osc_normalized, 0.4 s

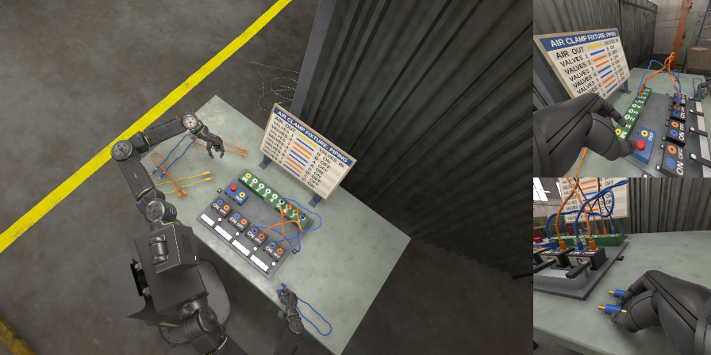R 431 -219 2, -30 65 -70, 91 42 0, 1, tips 13 29 104, 14 50 105, 5 37 56, -8 34 50, -17 33 45. L 374 419 282, -15 -55 -82, -97 25 0, 14, tips 12 -21 104, 13 -58 105, 5 -36 62, -9 -34 55, -18 -33 50. Base. Camera 150 -281 1652, 26 34 -90, 90 -42 10

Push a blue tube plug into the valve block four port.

[0.004, -0.004, 0.009, 0.000, 0.000, 0.000, 1.00, 0.000, 0.000, 0.000, 0.000, 0.000, 0.000, 0.001, 0.001, -0.019, -0.005, 0.005, -0.021, -0.002, 0.007, -0.008, 0.000, -0.002, 0.008, 0.000, 0.000, 0.000, 0.66, 0.000, 0.000, 0.000, 0.000, 0.000, 0.000, 0.000, 0.000, 0.000, 0.000, 0.000, 0.000, 0.000, 0.000, 0.000, 0.000, 0.000, 0.000]
